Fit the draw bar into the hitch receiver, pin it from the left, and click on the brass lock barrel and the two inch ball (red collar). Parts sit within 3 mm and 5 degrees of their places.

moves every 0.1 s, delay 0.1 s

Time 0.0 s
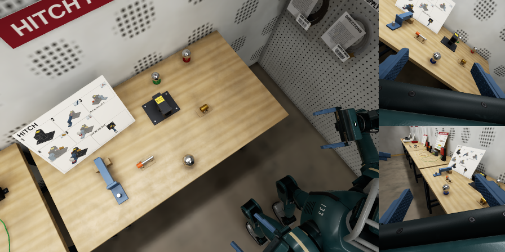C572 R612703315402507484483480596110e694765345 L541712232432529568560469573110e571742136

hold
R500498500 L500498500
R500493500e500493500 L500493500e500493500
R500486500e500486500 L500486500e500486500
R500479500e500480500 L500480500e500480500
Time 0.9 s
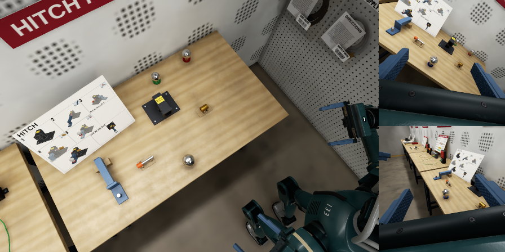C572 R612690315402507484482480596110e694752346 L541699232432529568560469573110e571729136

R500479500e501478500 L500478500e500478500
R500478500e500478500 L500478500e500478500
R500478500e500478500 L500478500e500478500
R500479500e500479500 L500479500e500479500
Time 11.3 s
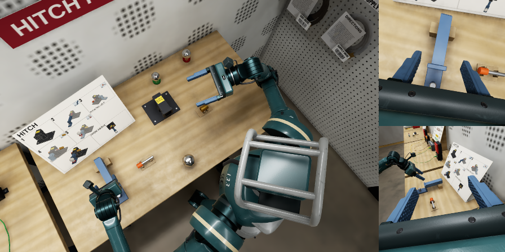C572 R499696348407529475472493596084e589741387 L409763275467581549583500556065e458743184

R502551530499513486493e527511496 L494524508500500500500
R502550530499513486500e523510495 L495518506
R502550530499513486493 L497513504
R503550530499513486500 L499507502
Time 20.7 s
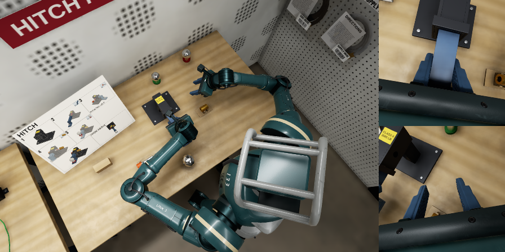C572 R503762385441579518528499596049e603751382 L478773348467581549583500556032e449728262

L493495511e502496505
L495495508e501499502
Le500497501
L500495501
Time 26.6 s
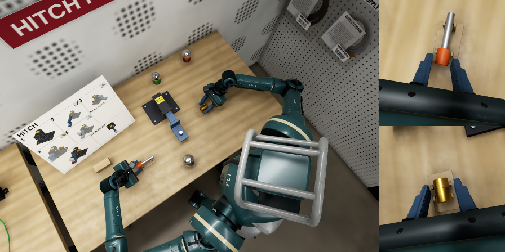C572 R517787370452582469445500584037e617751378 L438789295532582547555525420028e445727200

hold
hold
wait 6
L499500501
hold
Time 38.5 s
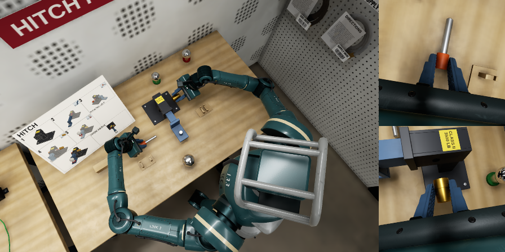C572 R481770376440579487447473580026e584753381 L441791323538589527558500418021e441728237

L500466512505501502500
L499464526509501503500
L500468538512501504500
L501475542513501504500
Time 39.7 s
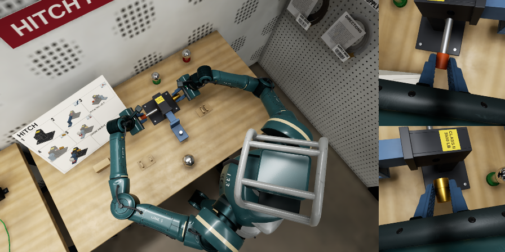C572 R481770376440579487447473580026e584753381 L444770351531582549554527421021e443723250

L500500499
hold
L502500501
L504500503
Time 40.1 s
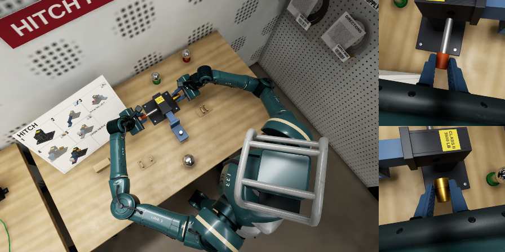C572 R481770376440579487447473580026e584753381 L444770351531581549554527421021e443723250

L505500504
L505499503
L505499503
L505499503
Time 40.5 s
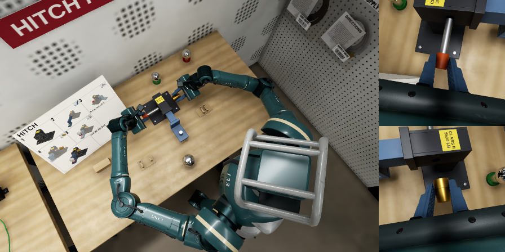C572 R481770376440579487447473580026e584753381 L446770352531581549554527421021e443723251

L506500504
L506500504
L505500503
hold
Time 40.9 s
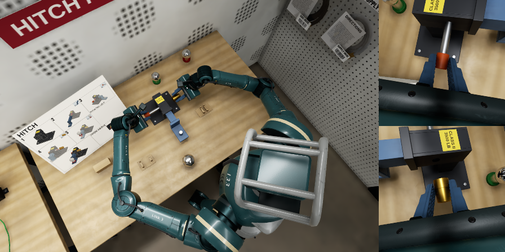C572 R481770376440579487447473580026e584753381 L448770353531581549554528421021e443723252

hold
hold
L504499503
L509499506
L515500510
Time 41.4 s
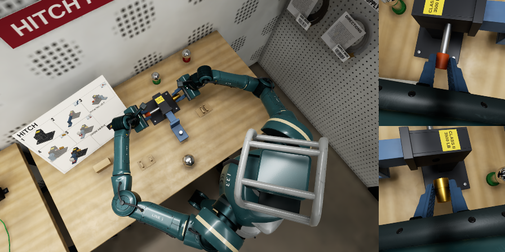C572 R481770376440579487447473580026e584753381 L449770354531581549554527421021e444723252

L517500511
L517500512
L515500511
L512500508
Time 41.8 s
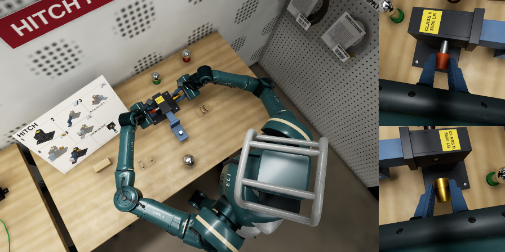C572 R481770376440579487447473580026e584753381 L456770359531581549554528421021e445723257

L509500505
L505500503
hold
hold
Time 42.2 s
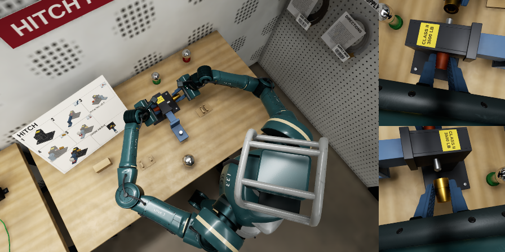C572 R481770376440579487447473580026e584753381 L459770361531582549554528421021e446722259

R497500498 L502500501
R494500495 L503500502
R492500493
R492500493 L504500503
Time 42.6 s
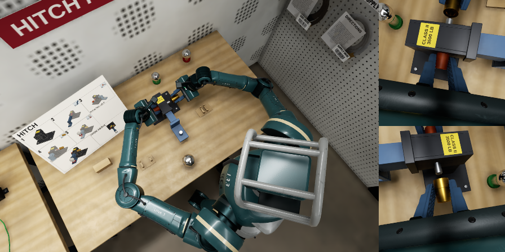C572 R479770374440579488447473580026e582753381 L459770361530582549554528421021e446722259

R492501494 L505500503
R492500494 L505500504
R492500494 L506500504
R490500493 L507500505
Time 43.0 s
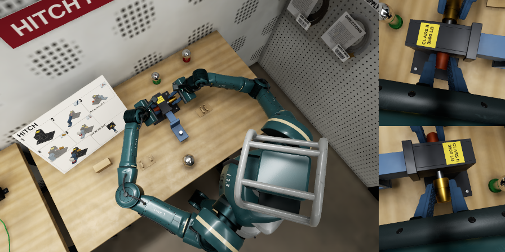C572 R476770372441580488447472580026e579754380 L459770361530582549554527421021e446722259

R490500492
R490499491499499501500
R492499493
L507500504
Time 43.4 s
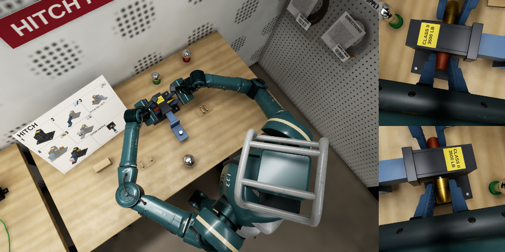C572 R475770371442581489447473580026e576753380 L459770361529582549555527421021e446722259

R497499496 L505500503
R500499498 L503500501
R502500500 L502500501
R504500502
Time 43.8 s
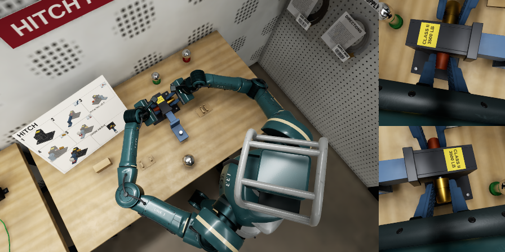C572 R475770371441579488447473580026e577754380 L459770361530582549554528421021e446722259

hold
L501500500
hold
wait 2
R502501501500500499518 L501501500500500500517
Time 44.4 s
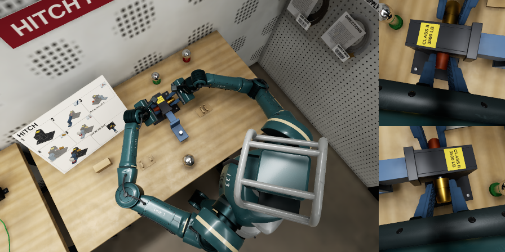C572 R475770371440579487447473580026e578754380 L459770361530582549554528421021e446722259

hold
hold
hold
R500499500 L499499500
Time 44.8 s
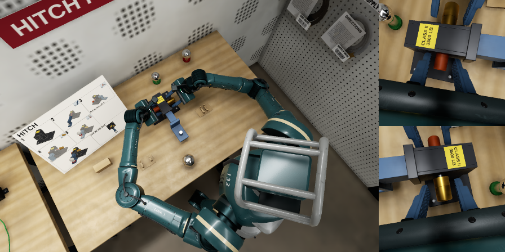C572 R475770371440579487447473580044e578754380 L459770361530582549554528421038e446723259

R502495502500502500500 L498496499500498499500
R505490505499505500504 L495493497500495498505
R508483511498509500500 L492487491499491498500
R510478518497513500503 L489482486499488497509
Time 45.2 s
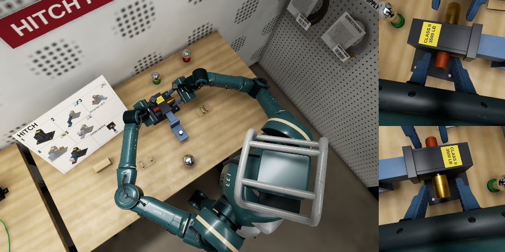C572 R477766373440579490452474584048e579752381 L457767359529581551560526424043e445721256

R511479526497516500500 L488480481499485496500
R511483532496517500504 L489482478499483495504
R511490536496518500500 L492484477498482495500
R510494540496518501504e506498502 L494487477498482495504e494484472
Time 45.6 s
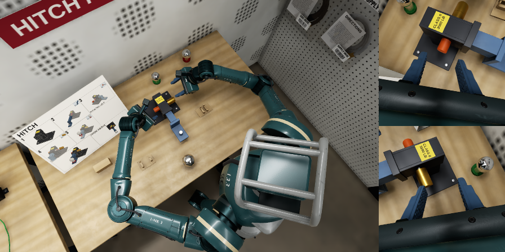C572 R482759386438579501474479594055e583749383 L453760351521580556578521440051e441716245

R510498544496518501500e508499502 L494487475498482495500
R510499547496518500503 L494487473499482495504
R510499547496519500500 L495487472499482495500
R510500546496519501504 L496487471498483495505
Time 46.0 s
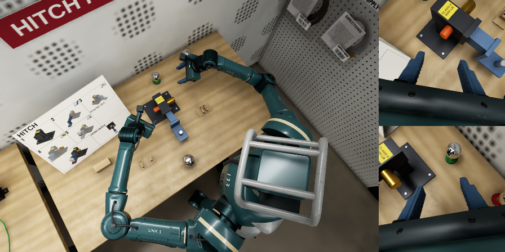C572 R486758405440579512500485599062e586748384 L451754340512580559592514462059e439710232

R510500547497518501500 L496488472498483495500
R510500548497518500504 L496488474498482495504
R510500547496518500500 L495490475498482495500
R510501545496518500504 L496491477498483495500
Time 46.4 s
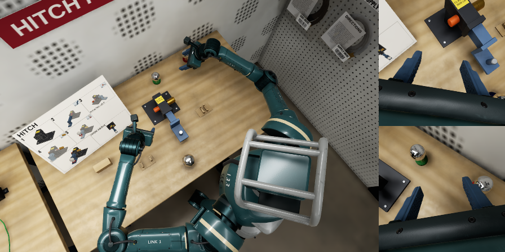C572 R491758422443579522523489597070e586746385 L449749330504581559598507484068e439707224

R510504543496519501500 L496491475498485496500
R508508538497519501500 L496490475499488497500
R506514533497518500500 L496492479499491498500
R504519528497518500500 L497495486499494498500
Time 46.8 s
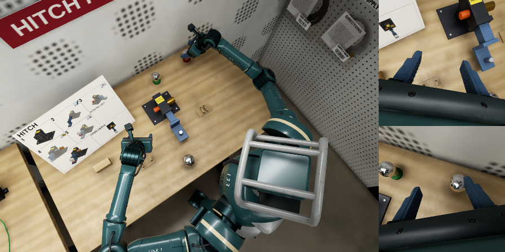C572 R495762440451581533550496586074e582743386 L447745319496582558600501505068e441705213

R502526521496517500500 L498498493
R501528515497515500500
R500523508498511501500 L500500500500500500500
R499516503499507501500
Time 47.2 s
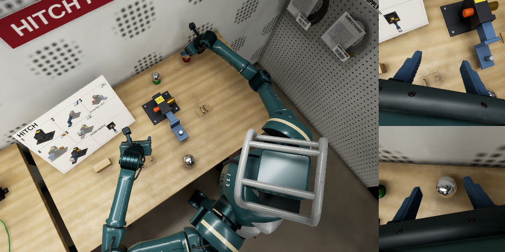C572 R496772447458582539567499574074e579745384 L446745317495582557600500508068e441705211

R499507501
R500502500
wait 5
R501500501
hold
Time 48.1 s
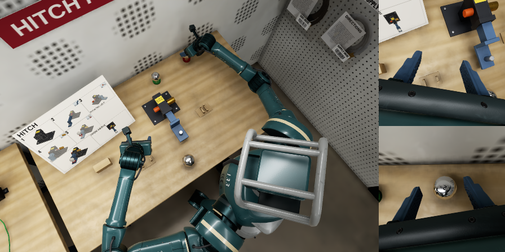C572 R496774447459582540569500572074e579746384 L446745317495582557600500508068e441705211

hold
hold
R499503501
R498508502500500500496
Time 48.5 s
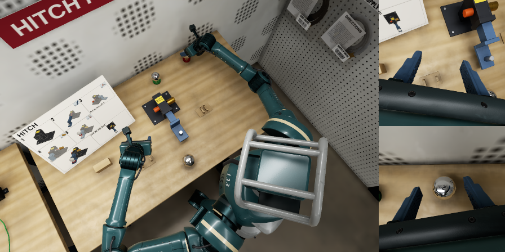C572 R496774448459582540569500572074e579746384 L446745317495582557600500508068e441705211

R497514504
R497519505
R498520504
R499517502500500499496
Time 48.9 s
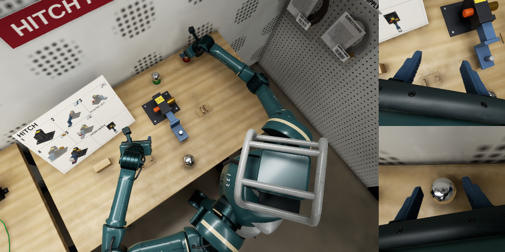C572 R495782449459582540569500572070e577748383 L446745317495582557600500508068e441705211

R500513501
R500510500
R500505500
hold
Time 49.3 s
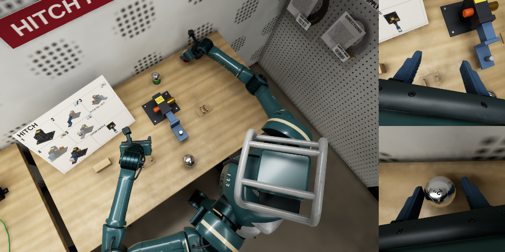C572 R495786449459582539569499572066e576749382 L446745317495582557600500508068e441705211

R500500500
R500500500500500500473
hold
hold
hold
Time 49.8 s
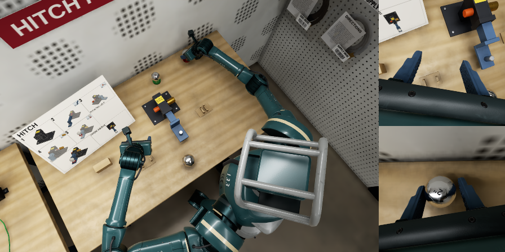C572 R495786449459582539569499573050e576749382 L446745317495582557600500508068e441705211

hold
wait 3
R501494500
R501485500
R499469499500498501500e500492503
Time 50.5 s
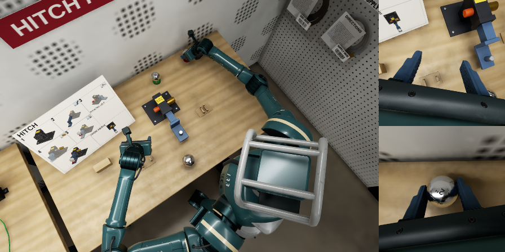C572 R495786449460583539569499572050e577748383 L446745317495582557600500508068e441705211

R498454496501497501500e499488505
R500445495501496501500
R500442495501496500500
R500441492500496500500
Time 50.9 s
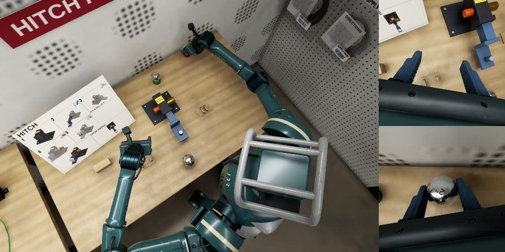C572 R495767448458582538566499575050e576742385 L446745317495582557600500508068e441705211

R499445484500496500500
R499453471501495501500
R498464459501495501500
R498479450500495500500
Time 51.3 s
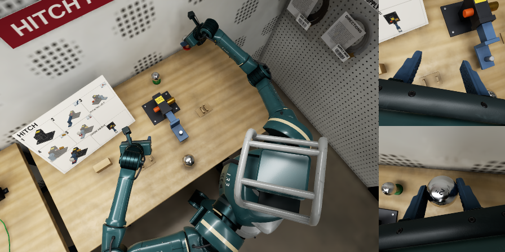C572 R494749442456582536562499579050e576736387 L446745317495582557600500508068e441705211

R497490444500496500500e505512497
R498498442500496500500
R497499442500496500500
R498499443500496500500
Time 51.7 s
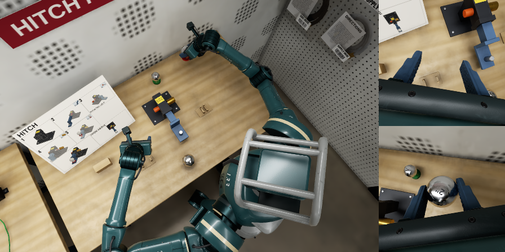C572 R493743418453582533556499583050e579741386 L446745317495582557600500508068e441705211

R497500441500496500500
R498500442499496500500
R498500442499496500500e495501499
R498499443500496501500e494494501
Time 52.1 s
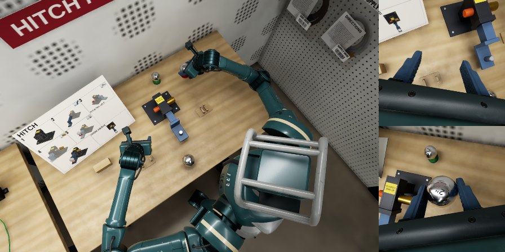C572 R491743394451582530552499586050e577743385 L446745317495582557600500508068e441705211

R497499442500496500500e492485504
R497500441499496500500e487483503
R498500443500496500500e485480503
R499500443500496500500e481476502
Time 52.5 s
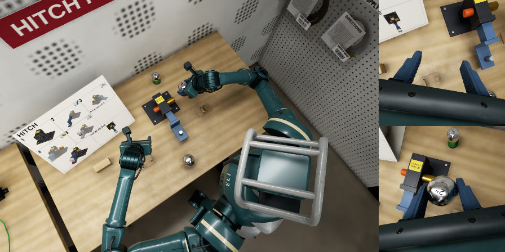C572 R490743370450582528547499588050e572737386 L446745317495582557600500508068e441705211

R499501443500496500500e477472500
R498507447500496500500e475483496
R498514452500496500500e477489494
R499520463499497500500e483499493
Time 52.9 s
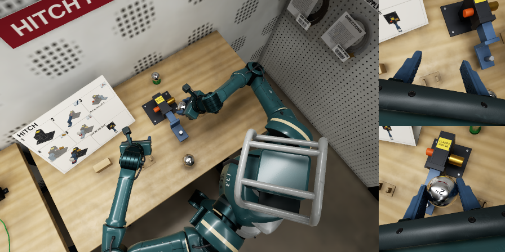C572 R489745350448581526543498590050e565730386 L446745317495582557600500508068e441705211

R500522472499497500500e488506493
R500526479500497500500e493514494
R499527483500497500500e496515495
R500523488e499512497
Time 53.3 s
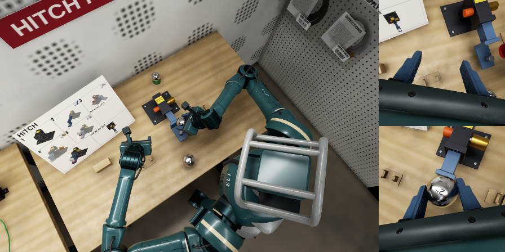C572 R488756337447582523538498592050e559734382 L446745317495582557600500508068e441705211

R501516493500499500500
R501507497
hold
hold
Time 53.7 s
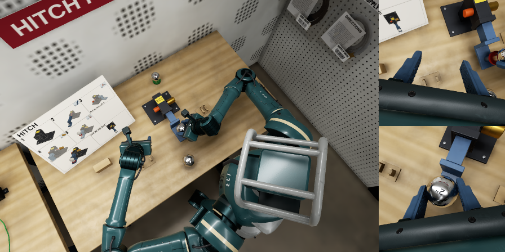C572 R488762334447582522537499593050e559736382 L446745317495582557600500508068e441705211

hold
R498497499500500501500
R496498498
R496502498501500501500
R499506499
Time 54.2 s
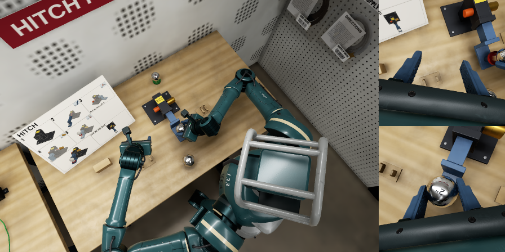C572 R487762334446581522537499593050e558736381 L446745317495582557600500508068e441705211

R501510500
R501511500
R500513500
R500513500
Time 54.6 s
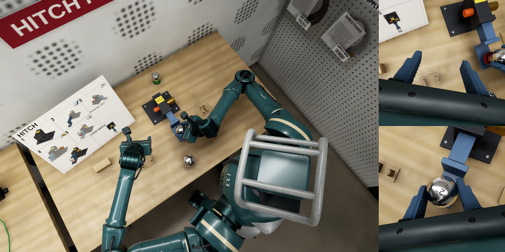C572 R486767334446581523537498593050e559739381 L446745317495582557600500508068e441705211

R501512500
R501509500
R501513500
R501516500
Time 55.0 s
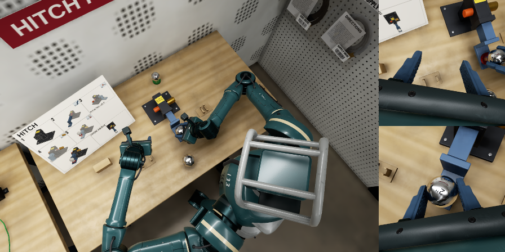C572 R486770334444580524537498593050e561741381 L447745317495582557600500508068e441705211

hold
hold
R501510499
R500505499
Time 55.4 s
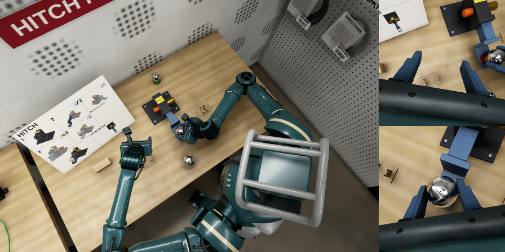C572 R486770334443579524537498593050e561741381 L447745317495582557600500508068e441705211

R500499499
R500494499
R500493499
hold
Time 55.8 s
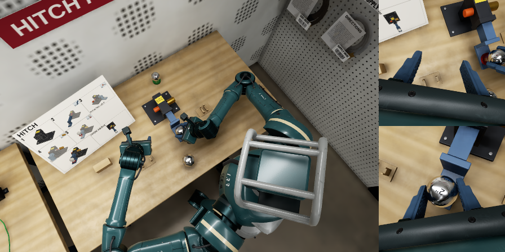C572 R486770334446581522537499593050e560740380 L446745317495582557600500508068e441705211

hold
hold
R501496499
R500499500500500501517
R500500500
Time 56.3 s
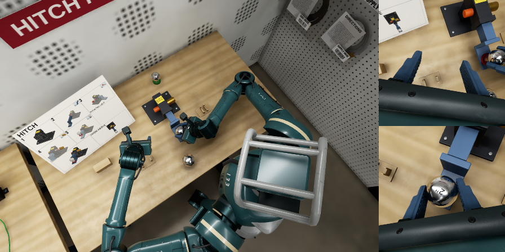C572 R486770334447581523537499593050e560740380 L446745317495582557600500508068e441705211

R502502499
hold
R501501500
R501493500
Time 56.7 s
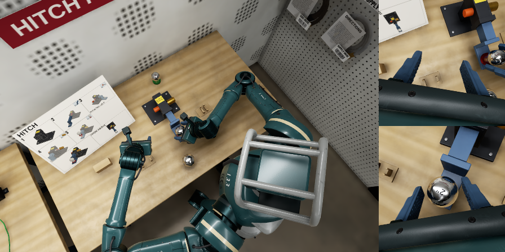C572 R486770334446581523537499593067e560740380 L446745317495582557600500508068e441705211

R502484501501500500505
R506472504
R510464510500500500504
R519465522
